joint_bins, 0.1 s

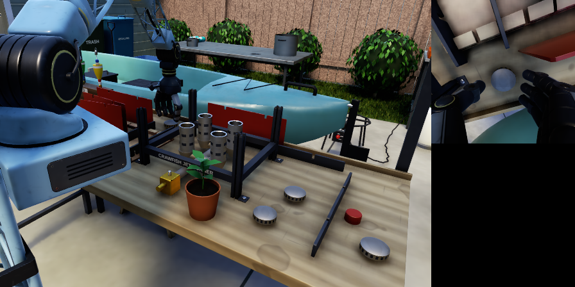R joints -40 58 -8 79 9 44 -52, 707 459 67, 0 0 -100, 15 99 0, 74, tips 0 -50 176, 30 48 178, 0 47 178, -30 47 178. Torso joints 669. Base. Camera -96 -614 544, 65 63 -42, 71 -71 3

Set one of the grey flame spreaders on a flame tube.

128 129 128 128 128 127 128 124 128 128 128 128 128 128 128 128 128 128 128 128 128 128 128 128
